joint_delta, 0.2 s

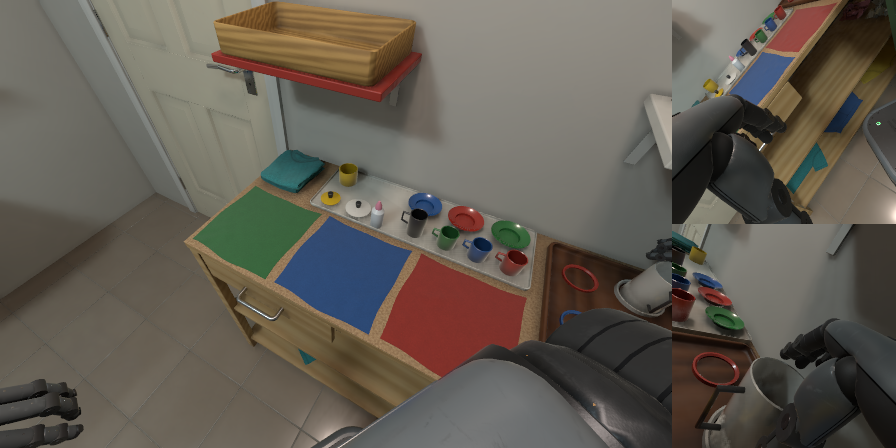R joints -39 54 73 45 111 -88 -77, 68 -785 97, 39 10 -92, 92 -13 37, 96, tips 17 -12 122, 29 102 125, 6 104 124, -19 118 117. L joints -21 53 27 126 -82 95 117, 312 280 183, 1 0 -100, -17 99 0, 96, tips 17 13 122, 29 -106 123, 6 -107 125, -18 -107 121. Torso joints 610. Base. Head -28 48. Camera 120 -37 603, 59 -31 -74, -47 -88 0

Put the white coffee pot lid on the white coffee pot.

R485461532542524503498500t500501500i500501500m500500500r500500500 L499499501500500500499500t500500500 B500500500 E501500
